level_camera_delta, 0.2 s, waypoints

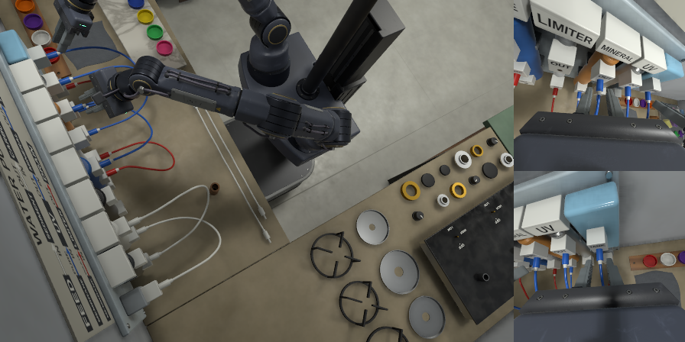R -355 931 599, -49 76 -43, -49 17 85, 26. L -265 934 432, -72 69 -3, -44 -42 79, 26. Base. Camera 2087, 18 94 28, 98 -18 0

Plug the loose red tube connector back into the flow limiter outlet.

R530480520499501500500 L540480510500499501500 B501500500
